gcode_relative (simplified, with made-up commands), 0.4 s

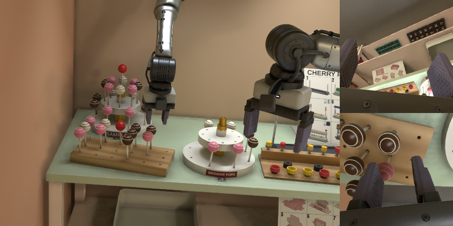R 205 -451 149, -11 -14 -98, -74 67 -1, 40. L 561 100 366, 0 0 -100, 0 -100 0, 94. Base. Camera 1417 456 724, -77 -54 -34, -60 80 8

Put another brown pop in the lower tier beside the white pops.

T1 G91 G1 X77.1 Y-24.6 Z-4.7 A0.6 B0.5 C0.6 S39.9
